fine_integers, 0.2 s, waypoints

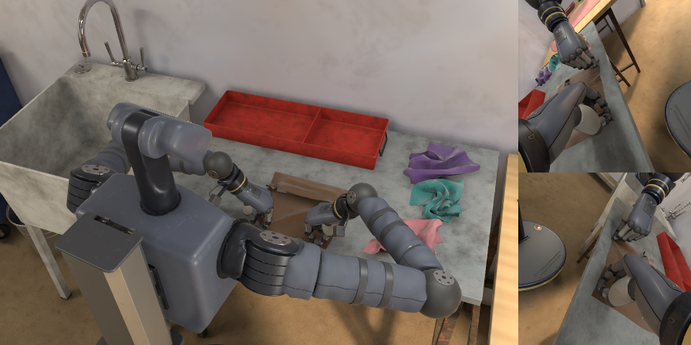R 387 -190 11, 0 -1 -100, -2 100 -1, 0, tips 16 42 121, 20 51 122, 6 44 65, -10 41 58, -21 41 53. L 365 -21 11, 0 0 -100, -24 97 0, 0, tips 13 -41 121, 20 -52 122, 6 -44 65, -10 -41 58, -21 -40 53. Base. Camera -472 -558 1141, 62 39 -68, 48 -87 -6
38739,-18964,1122,-310,31383,-126,0,1648,4211,12054,2034,5068,12151,646,4401,6461,-956,4054,5772,-2128,4062,5251,36516,-2073,1149,3808,-31165,-58,0,1322,-4060,12065,1965,-5197,12194,623,-4374,6486,-982,-4083,5781,-2146,-4023,5268,0,0,0

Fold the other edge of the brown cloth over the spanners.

38720,-18767,715,-338,31411,-116,0,1885,6303,11110,2138,3177,11204,647,4500,6308,-1009,4144,5651,-2111,4114,5176,36725,-2210,791,3829,-31154,-82,0,1830,-6307,11067,2087,-3187,11139,622,-4473,6332,-982,-4172,5605,-2126,-4074,5164,-10,0,2
